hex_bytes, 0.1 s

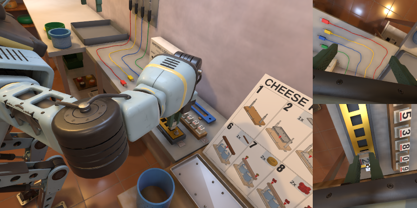R 101 449 446, 0 100 1, 84 -1 55, 19. L -250 218 862, 0 100 0, -70 0 71, 110. Base. Camera 506, 6 64 76, 100 -10 0

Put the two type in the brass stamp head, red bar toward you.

7FF7FF80F800800800FED800800800800800800000800800800
